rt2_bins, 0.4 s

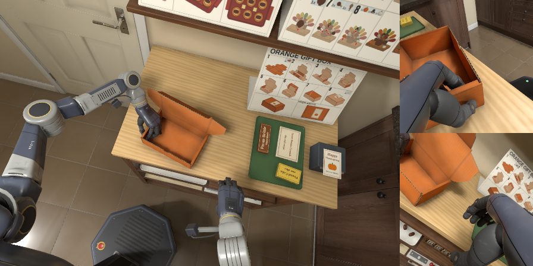R 397 -240 1104, 13 4 -99, 94 33 14, 59, tips 15 10 125, 21 84 126, 4 84 125, -12 84 122, -28 86 109. L 497 128 947, -45 -4 -89, 5 100 -7, 3, tips 19 -39 122, 18 -57 127, 4 -58 123, -13 -56 121, -28 -87 110. Base. Camera 269 -149 1876, 35 9 -93, 47 -88 9

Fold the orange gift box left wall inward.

0 128 128 128 128 128 128 97 128 128 128 128 128 128 128 128 128 128 128 128 128 128 128 139 117 129 127 122 136 255 128 128 128 128 128 128 128 128 128 128 128 128 128 128 128 128 128 128
